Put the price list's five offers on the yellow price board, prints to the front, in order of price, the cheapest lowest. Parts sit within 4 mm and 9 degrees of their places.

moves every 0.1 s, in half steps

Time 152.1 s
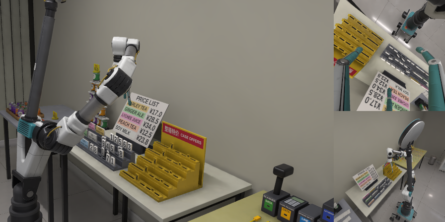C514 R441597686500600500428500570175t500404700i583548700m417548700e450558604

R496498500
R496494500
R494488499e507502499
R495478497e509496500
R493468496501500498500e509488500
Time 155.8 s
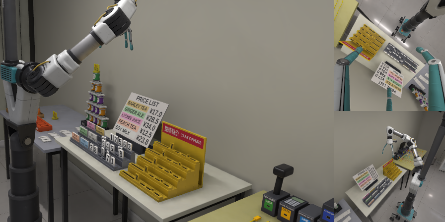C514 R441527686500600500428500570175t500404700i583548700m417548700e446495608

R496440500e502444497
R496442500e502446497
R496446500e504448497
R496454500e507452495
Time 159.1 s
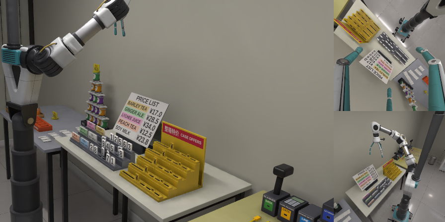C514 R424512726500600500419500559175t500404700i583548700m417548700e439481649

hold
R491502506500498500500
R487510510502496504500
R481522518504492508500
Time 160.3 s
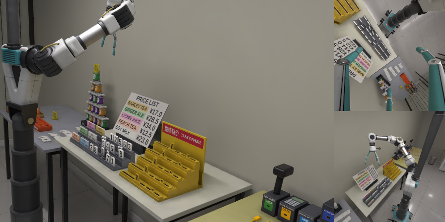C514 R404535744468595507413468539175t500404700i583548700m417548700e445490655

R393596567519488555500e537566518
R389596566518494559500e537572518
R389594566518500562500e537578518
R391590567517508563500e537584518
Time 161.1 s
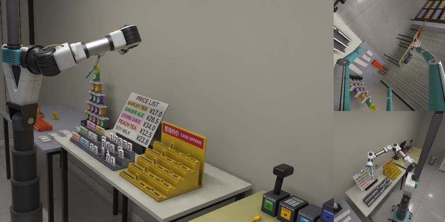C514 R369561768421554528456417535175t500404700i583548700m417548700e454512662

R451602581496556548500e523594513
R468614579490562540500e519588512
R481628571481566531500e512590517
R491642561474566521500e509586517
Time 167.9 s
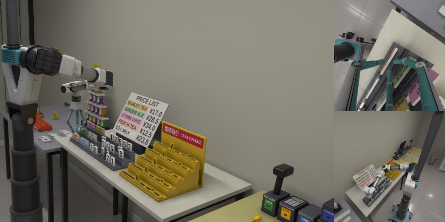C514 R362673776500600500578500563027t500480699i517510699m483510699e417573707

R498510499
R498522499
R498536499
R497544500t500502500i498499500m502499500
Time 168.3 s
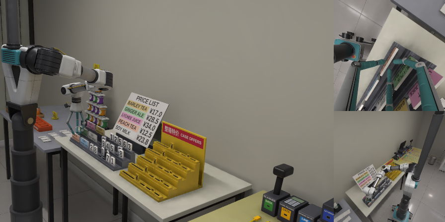C514 R362675776500600500577500563027t500480699i517510699m483510699e416575707

R497540500t500504500i496498500m504498500e488518499
R498532499e491514498
R498518499t500504500i496498500m504498500e496506499
Rt500504500i496498500m504498500
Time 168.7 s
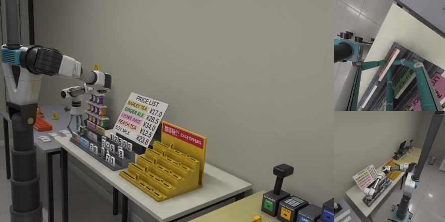C514 R362681776500600500578500563019t500484699i514508699m486508699e415578707

Rt500504500i496498500m504498500
Rt500504500i496498500m504498500
Rt500499500i496497500m504497500
Ri496497500m499499500
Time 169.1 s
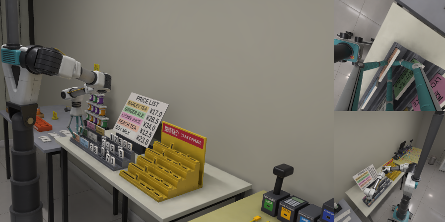C514 R362682776500600500578500563010t500487699i509506700m491506700e415578707

Ri496497500
Ri496497500
Ri499499499m501500500
Rt500505499i494496497m507496498
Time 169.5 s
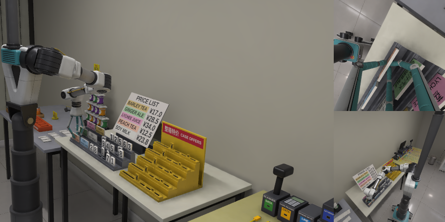C514 R362682776500600500578500563009t500485699i505504700m490505699e415578707

R497496500t500509497i490493495m512493496
R497494500t500511496i488491494m513493494
R497480500i488492494m511494495
R498464499t500510497m511493495
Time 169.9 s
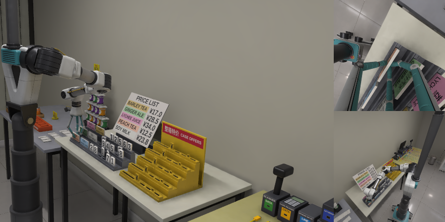C514 R362681776500600500578500563004t500487699i504503699m495504698e415578707

R498438499
R504416495
R517402478e550444488
R535398454e573438470
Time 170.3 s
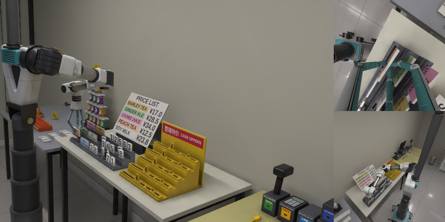C514 R363670775500600500578500563003t500487699i504504699m495504698e419572707

R557418425499500502500e592448449
R574442406e603460428
R586468394e605474412
R591482388e602480402
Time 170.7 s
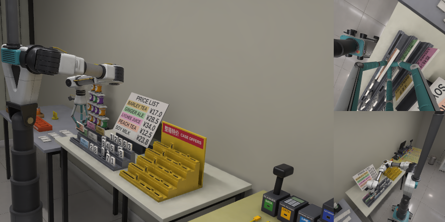C514 R374659762499600501578500563003t500487699i503504699m495504698e435564697

R590492385e596486394
R590496382e589484390
R590496382
R590496385
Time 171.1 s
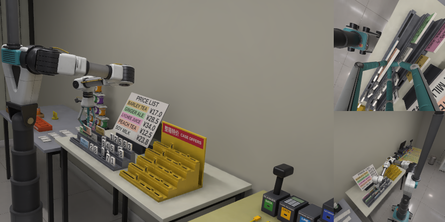C514 R389658744499600501578500563003t500487699i503504699m495503698e450562679

R590496385
R592496386
R590496385e554482357
R591496384e545474356
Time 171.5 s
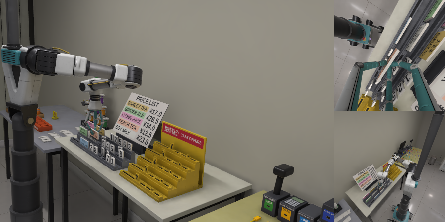C514 R402658728499600500578501563003t500487699i503504699m495503698e460560658

R591496384
R590496385
R590498385497500500500
R590496385
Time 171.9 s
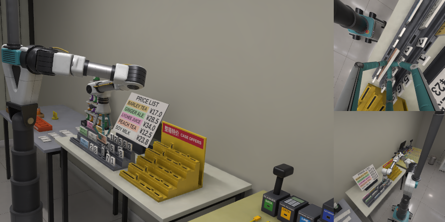C514 R419658708499600500577501563003t500487699i503503699m495503698e465557634

R591496384
R591496384
R591496384e475474345
R590496385e467470352
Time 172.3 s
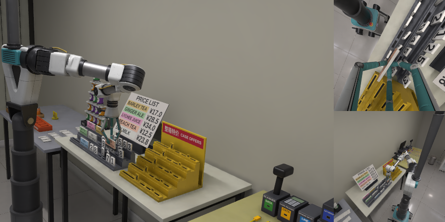C514 R432658692498600500577501563003t500487699i503503699m495503698e464553609

R590496385
R590498385
R590500385
R589506387
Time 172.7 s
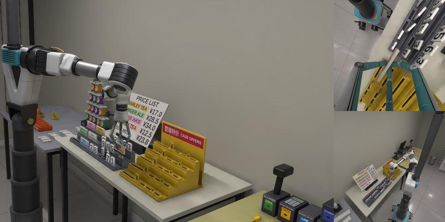C514 R449658671498600500577502563003t500487699i503503699m495503698e457550587

R584526393
R574550406497500500500
R552570432
R528578461
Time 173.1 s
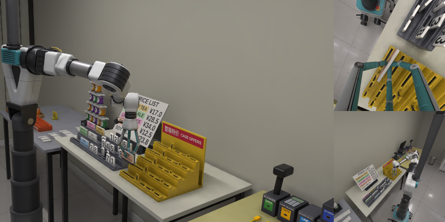C514 R461664656498600499577502563003t500487699i503504699m495503698e451549576

R511570483
R502552494
R497530498
hold
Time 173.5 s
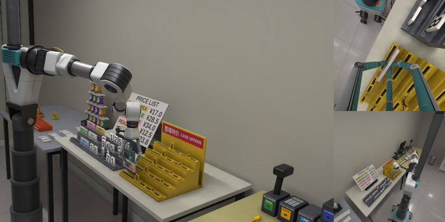C514 R463674653498600498577503563003t500487699i503503699m495503698e453550579

R497504500501500498500
hold
R497498500
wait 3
R493504500499498502500
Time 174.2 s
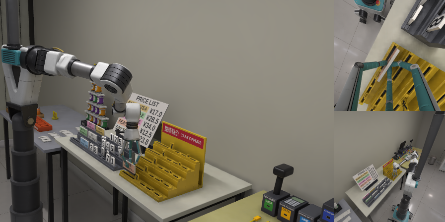C514 R463675654498600499577502563003t500487699i503503699m495503698e453551579

R492510501499496504500
R490516500
R493516500500496503500
R494518498
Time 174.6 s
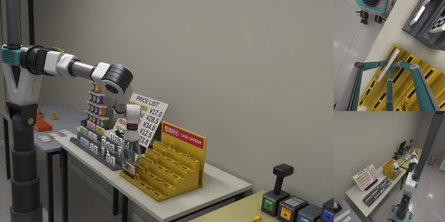C514 R462677654496600498576504564003t500487699i503503699m495503698e454551581

R496518499
R496518499
R497516500
R497514500
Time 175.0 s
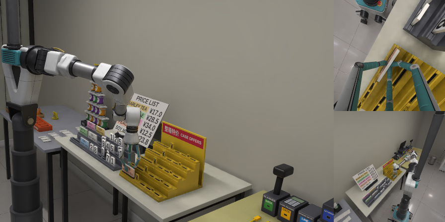C514 R462680654496600499576504565003t500487699i503503698m494503698e454552582

R497512500
hold
hold
hold
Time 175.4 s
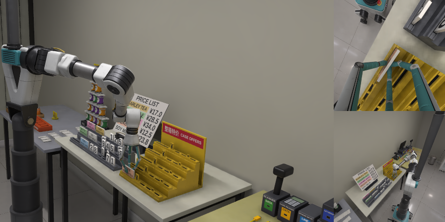C514 R462682654496600499576504565003t500487699i503503698m494503698e455552583

Rt500508498i491493497m508495497
R496498499t500503499i497498499m503498499
Rt500499500i501500500m499500500
R496496499t500499500i501500500m499500500
Rt500498500i502501500m499501500
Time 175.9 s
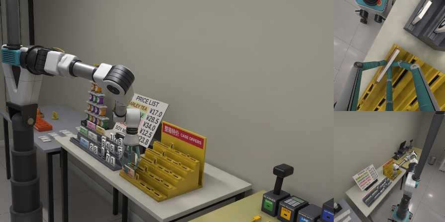C514 R462682654496600499576504565007t500485699i504504699m493504699e455552583

R498490499t500498500m498501500
R497476500t500494500i507504500m494504500
R495458504t500494500i511505500m491505500
R480444520t500497500
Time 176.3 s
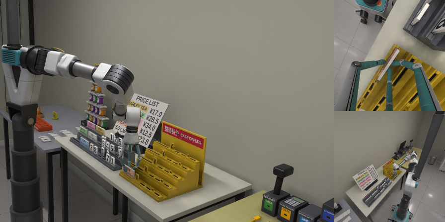C514 R462679654496600499576504565021t500479699i512508699m487508699e454552582

R460438542i506502501m496502501
R437444573500502497500m498501501
R417456595501504496500e531504559
R406468610
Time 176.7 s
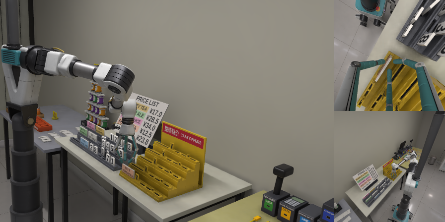C514 R454671663497600499576503565028t500479699i517510700m483510699e456552585

R405480611501504496500
R412494602501502496500
R426508584
R447520556
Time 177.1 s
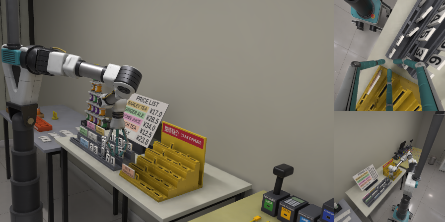C514 R441669679500600499577501564028t500479699i517510700m483510700e462555602

R471526528
R486522509
hold
hold
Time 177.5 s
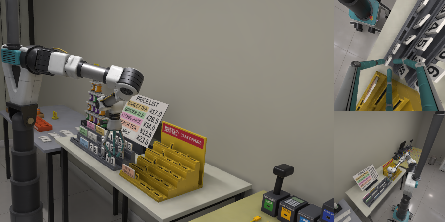C514 R437673683500600499577501563028t500479699i517510700m483510700e463558607

hold
hold
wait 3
R497498500
R497506500503502500500
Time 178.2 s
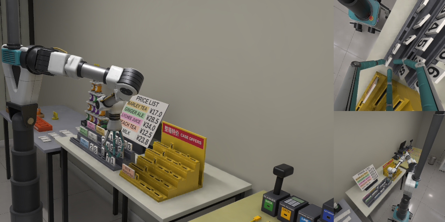C514 R437673683500600499577501564028t500479699i517510700m483510700e463558607

R499518502
R497532500
R497540500501502498500t500502501i497498500m502498500
R496536502t500504501i495497500m504497500e501512516
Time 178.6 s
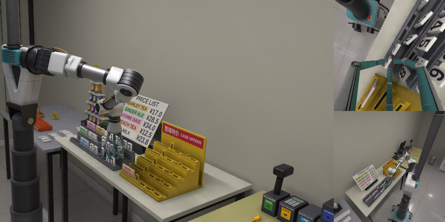C514 R438677683500600500578500563028t500479699i517510700m483510700e463559608

R497528500t500505500i495497500m504497500
Rt500506500i495497500m505498500
R497506500t500506500i495497500m505498500
Rt500506500i495497500m505498500
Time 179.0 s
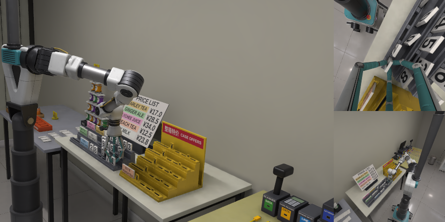C514 R437681684500600501578499562012t500487700i510506700m489507700e463561610

Rt500501500i499499500m504497500
R498498499m504497500
R498494499m505496499
R498480499t500501499m505496499
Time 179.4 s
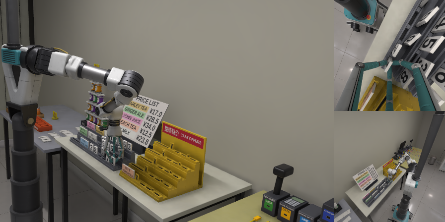C514 R437681683500600501578499562009t500486700i509505700m493505700e463560610

R498462499t500505498i496498498m503497498
R500434497t500509497i491495496m507495496
R504414488t500513496i486492494m512492494
R526406462t500513496i488492495m513491494
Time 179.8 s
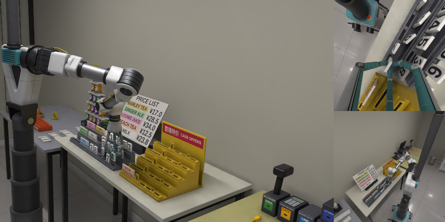C514 R438673683500600501578499562004t500488700i505505698m495505699e463557606

R549414432499500502500
R570434408m512490494
R583456392i490492495
R590474385
